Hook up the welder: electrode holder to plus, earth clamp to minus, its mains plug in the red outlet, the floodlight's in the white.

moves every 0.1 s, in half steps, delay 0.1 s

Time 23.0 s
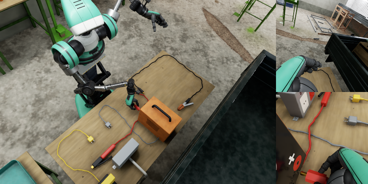C558 R523842423558580487435536434009t516530624i516561625m507545562r490543555l478542551e431814446 L553712512550555433426489434096t515512623i521394624m504394625r487393622l472396602e489710605

R496498483
R495500469502498501500
R496500468
R497500476
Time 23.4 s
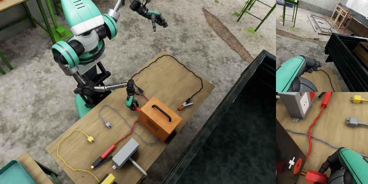C558 R523842420558580488435537434009t516530624i516561625m507545562r490543555l478542551e430814445 L553712512550555433426489434096t515512623i521394624m504394625r487393622l472396602e489710605

hold
hold
hold
R501498498
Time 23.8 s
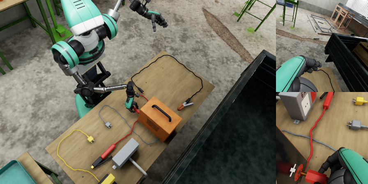C558 R522842417558581488435537433009t516530624i516561625m507545562r490543555l478542551e429813444 L553712512550555433426489434096t515512623i521394624m504394625r487393622l472396602e489710605

R504500495
R507500492
R507500492
R507498495
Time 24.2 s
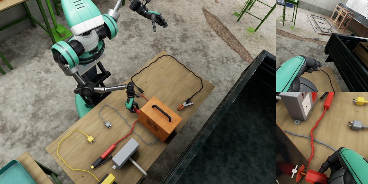C558 R523842416558581488435537433009t516530624i516561625m507545562r490543555l478542551e430813443 L553712512550555433426489434096t515512623i521394624m504394625r487393622l472396602e489710605

R505498497
R503498497
hold
hold
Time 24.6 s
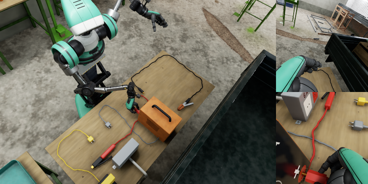C558 R524842415558581488435537433009t515530624i516561625m507545562r490543555l478542551e431812443 L553712512550555433426489434096t515512623i521394624m504394625r487393622l472396602e489710605

hold
R503500500500504500500
R503500500500508500500
R507498498500512500500
R510498495500510500500e517486496
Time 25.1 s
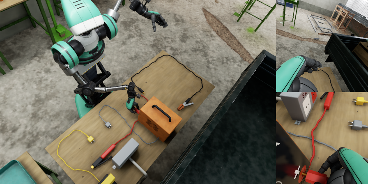C558 R524842415557581487433537435009t515530624i516561625m507545562r490543555l478542551e432812444 L553712512550555433426489434096t515512623i521394624m504394625r487393622l472396602e489710605

R511500493499506502500t509534485e513484488
R511500491e512484486
R512502489e509488489
R512500489
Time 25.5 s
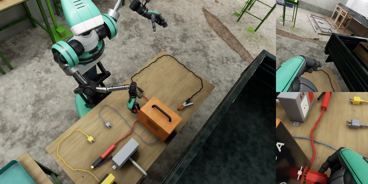C558 R525841415556581483430536438009t515530624i516562625m507545562r490543555l478542551e434809443 L553712512550555433426489434096t515512623i521394624m504394625r487393622l472396602e489710605

R515500489
R518500489501500498500
R520500486t511534485i506468484
R523500485t506534485e514484493
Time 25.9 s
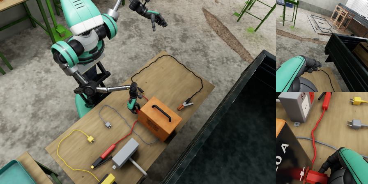C558 R526841414556581483430536438008t513530624i516562625m507545562r490543555l478542551e436808442 L552712513550555433425489434096t515512623i521394624m504394625r487393622l472396602e489710605

R522502487e513484490
hold
hold
hold
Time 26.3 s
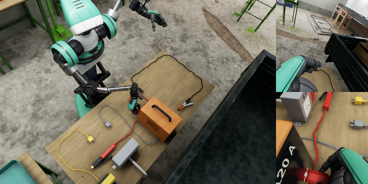C558 R528841413556581484430536439007t510532623i515563625m507545562r490543555l478542551e437806441 L552712513551555433425489434096t515512623i521394624m504394625r487393622l472396602e489710605

R505502497
R497500500
R495500503
R495500506
hold
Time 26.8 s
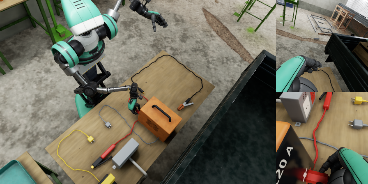C558 R527841413556581484430536438007t511532623i515563625m507545562r490543555l478542551e435808440 L553712512550555433426489434096t515512623i521394624m504394625r487393622l472396602e489710605

hold
hold
hold
R499500502t504525490i504474489
R500500500t501509498i501491498
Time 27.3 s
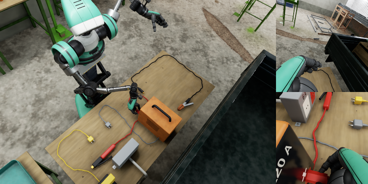C558 R527841413557581484430536438008t512531623i516563625m507545562r490543555l478542551e435808440 L553712512550555433426489434096t515512623i521394624m504394625r487393622l472396602e489710605

Rt500499500i499500500
Rt499499500i496501500
Rt500498500i499501500
Rt500498499i499502499
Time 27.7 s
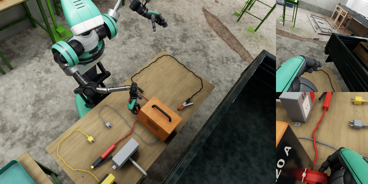C558 R527841413557581484430536438011t512529624i516565626m507545562r490543555l478542551e435808440 L553712512550555433426489434096t515512623i521394624m504394625r487393622l472396602e489710605

Rt501493500i499505499m500499502r500499501l500499501
Rt502489500i499512499m500499506r500499502 Li499500500m500504500
Ri499510500m500499508r500498506l501498505 Li498500500m500524497r500516501l500505502
Rt502494501i500505501m500499507r500499504l501499503 Li496500500m501551480r500543492l502529507
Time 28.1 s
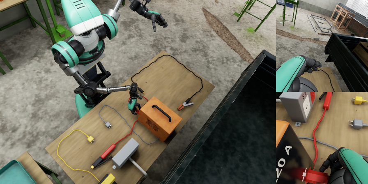C558 R527841413557581484430536438019t513523624i515571625m507544565r490542556l478541551e435808440 L553712512550555433426489434096t515512623i521394624m504394625r487393622l472396602e489710605

Rm500500506r500498507l501499506 Li495500500m502555456r502562465l506558491
Ri500499500r500499505 Lm502535456r503549448l507559463
Rr500499505l501499504 Lm501513473l505534455
Rl500500502 Lr501504479l501507468
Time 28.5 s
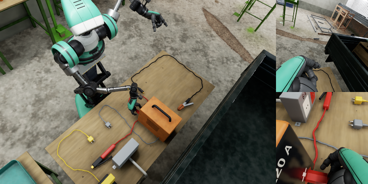C558 R527841413557581484430536438028t514517624i515576626m507543573r490540564l478540557e435808440 L553712512550555433426489434072t515512623i516395624m506454586r489456590l478453594e489710605

Rl500500501 Lm500501495l500499489
R500498500m500500501 L500500500t500499500i500502500r500499495l500500494
R492484506498496499500 L505512497499506502500t500493501i500507501
R480464514497490497500 L514526493498516506500t500488501i500512500
